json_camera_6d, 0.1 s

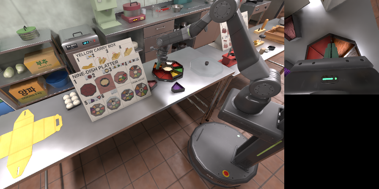R 123 -217 1045, -22 69 68, -11 -72 69, 2. Base. Camera 670, -7 -69 -72
{"arm": {"position": [0.123, -0.217, 1.045], "rotation": [-0.969, -0.076, -0.236, -0.112, -0.715, 0.690], "gripper": 0.002}, "base": [0.000, 0.000, 0.000]}

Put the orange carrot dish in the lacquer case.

{"arm": {"position": [0.123, -0.214, 1.049], "rotation": [-0.969, -0.076, -0.236, -0.112, -0.716, 0.690], "gripper": 0.000}, "base": [0.000, 0.000, 0.000]}
